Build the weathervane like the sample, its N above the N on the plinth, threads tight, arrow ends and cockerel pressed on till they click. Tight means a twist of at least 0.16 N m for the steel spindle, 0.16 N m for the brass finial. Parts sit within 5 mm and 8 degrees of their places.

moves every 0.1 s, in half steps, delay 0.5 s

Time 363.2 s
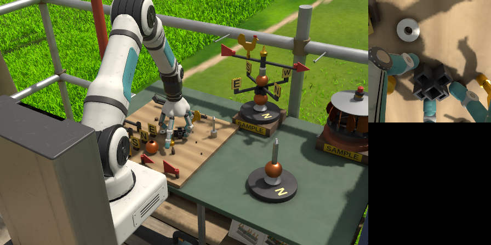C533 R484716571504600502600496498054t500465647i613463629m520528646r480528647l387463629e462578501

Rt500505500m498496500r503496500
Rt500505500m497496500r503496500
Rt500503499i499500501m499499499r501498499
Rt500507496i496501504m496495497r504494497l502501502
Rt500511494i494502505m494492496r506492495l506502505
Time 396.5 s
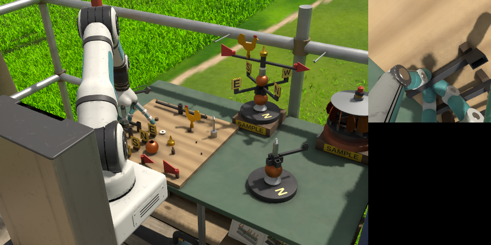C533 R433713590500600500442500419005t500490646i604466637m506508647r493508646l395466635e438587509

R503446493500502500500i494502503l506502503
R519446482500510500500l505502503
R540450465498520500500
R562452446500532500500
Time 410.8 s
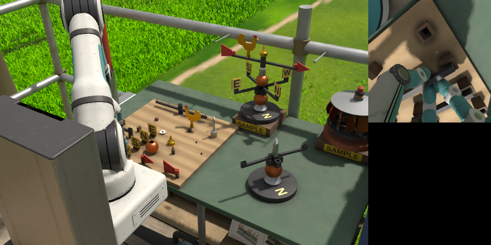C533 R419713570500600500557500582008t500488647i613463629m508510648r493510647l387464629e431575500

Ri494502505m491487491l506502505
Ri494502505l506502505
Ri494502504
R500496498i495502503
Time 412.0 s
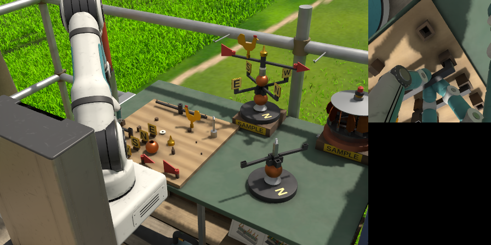C533 R419708570500600500557500582005t500490646i596469642m506508647r494508647l400467640e432572497

R594456442500512498500
R600460439500512498500
R600462439498512500500
R602464438498512500500
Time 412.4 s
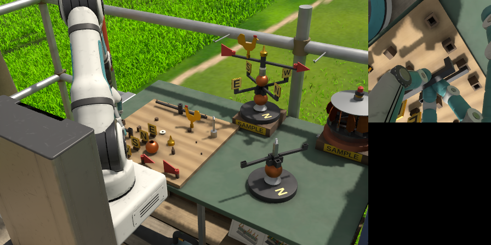C533 R424698567500600500559500580005t500490646i591471645m506508647r494508647l402468641e436565490

R602466438500512498500
R602468438500512498500
R604468438500512498500
R604470438500512498500
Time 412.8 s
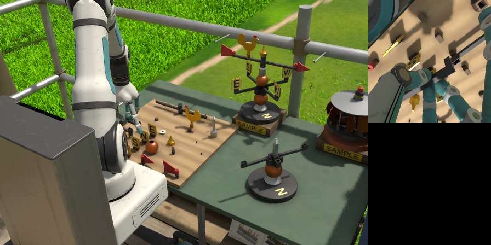C533 R444689555500600500566500575005t500490646i589471645m506508647r494508647l402468641e445556478

R604472438498514498500
R604472438498514498500
R604472438500512498500
R606472437500512498500
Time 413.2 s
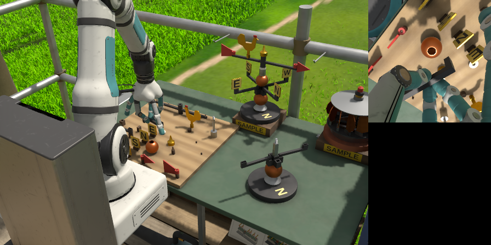C533 R467682543499600500573500569005t500490646i589471645m506508647r494508647l402468641e452550465

R606474437500512498500
R606476437500512498500
R606476437498514500500
R606478437498514500500
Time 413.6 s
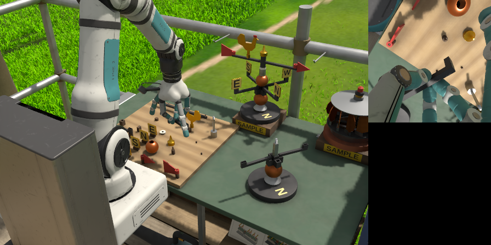C533 R489676530500600500579500561005t500490646i589471645m506508647r494508647l402468641e456547456

R608480437500512498500
R608480437500512498500
R606482437500512498500
R606484437498512498500
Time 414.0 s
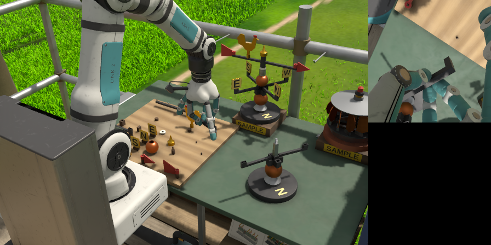C533 R512670517500600501584500554005t500490646i589471645m506508647r494508647l402468641e460547451

R604488438498512498500
R596492441500512498500
R583498448500512498500
R567504458500510498500
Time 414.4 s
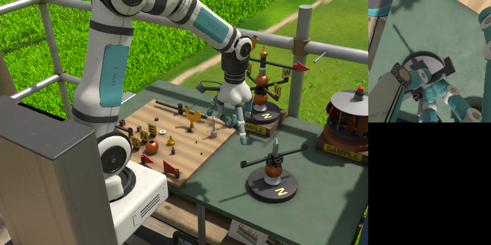C533 R535666504499600501589500545005t500490646i589471645m506508647r494508647l402468641e467548450

R543516473
R523526485500502498500
R509542494m492486490r508487490
R502556498
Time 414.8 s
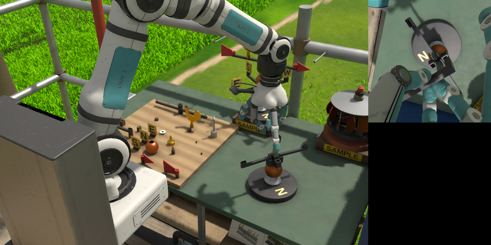C533 R557663491499600500593500537005t500490646i589471645m506508647r494508647l402468641e478552449

R498564498
R498560498
R498546498
R498530498
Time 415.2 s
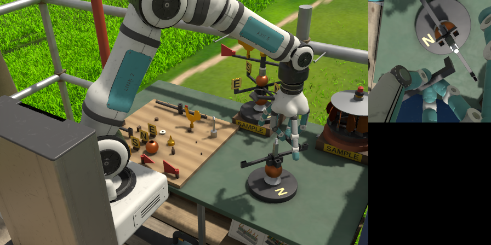C533 R566667486500600500594500534005t500490646i589471645m506508647r494508647l402468641e483554450

R498514498
hold
hold
Rm492487491r507487492
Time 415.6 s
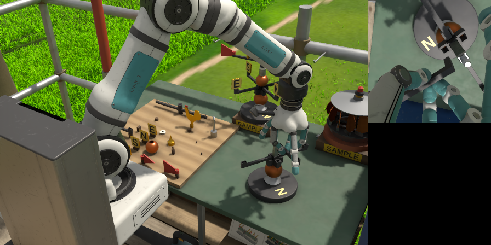C533 R566681486500600500594500533005t500490647i589471645m506508647r494508646l402468641e490559453

hold
R498498500
R496498501
hold
hold
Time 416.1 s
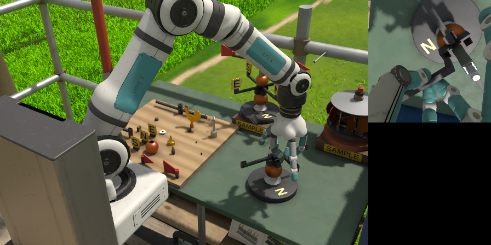C533 R566684486500600500594500533005t500490647i589471645m506508647r494508646l402468641e490559453

hold
R500502498
R500506498498500498500
R498508498
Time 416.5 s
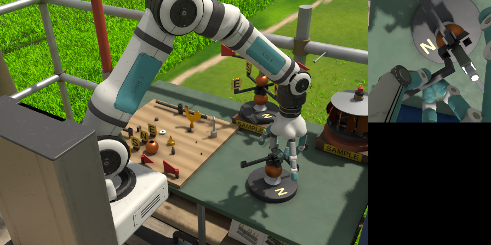C533 R566684486500600500594500533005t500490647i589471645m506508647r494508647l402468641e490559453

R498510498498498498500
R498510498
R498510498500500500500
R498510498
R500510498
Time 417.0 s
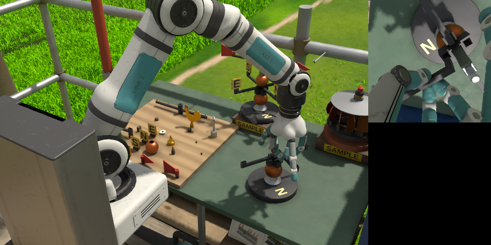C533 R566685486501600499594500533005t500490647i589471645m506508647r494508647l402468641e491560453

R500510498
R498510498
R498508498
R498508498
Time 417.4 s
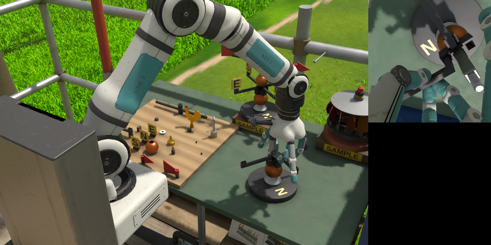C533 R566687486501600498594500534005t500490647i589471645m506508647r494508647l402468641e491560454

R500510498
R500510498
R498506498
R498502498
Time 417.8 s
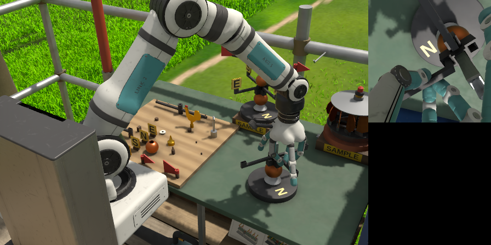C533 R566690486501600498594500534005t500490647i589471645m506508647r494508647l402468641e493561455

hold
hold
Rt500509495m496493496r504493496l499500500
Rt500501500m500499500r500499500
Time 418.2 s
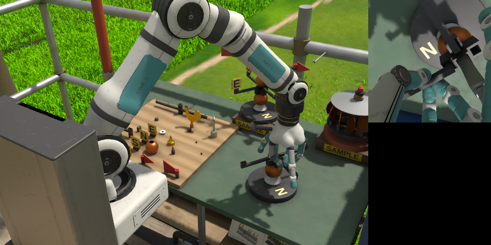C533 R566692486501600498594500534005t500490647i589471645m506508647r494508647l402468641e494562455

Rt500499500m500501500r500501500
Rm500500499r500500499
Rt500500499m500500499r500500499l501500501
Rt500499499m501501499r499501499
Rt500496499i502500499m503504500r497504500l499500500
Rt500492499i512496493m504505500r496506500l493498495
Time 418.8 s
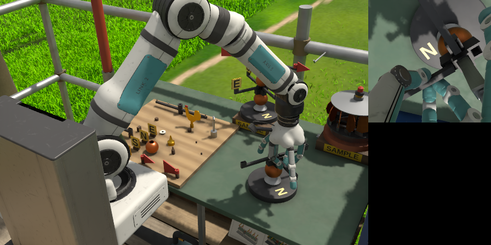C533 R566692486501600498594500534007t500488648i589471645m507509648r493509648l402468641e494562455

Rt500494500i515495491m503505500r497505500l494498496
Rt500498500i515495490l490496492
Ri512496491l492497493
Ri509497493l492498493
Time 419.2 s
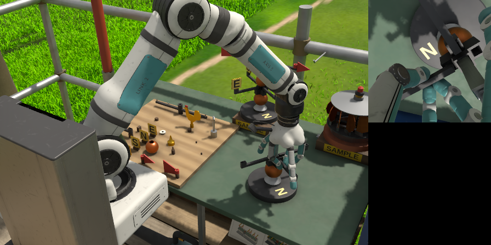C533 R566692486501600498594500534010t500487647i589471645m508510647r492510647l402468641e494562455

Ri506498495l496499496
Ri503499497
Rl496499496
Ri503499497l496499496
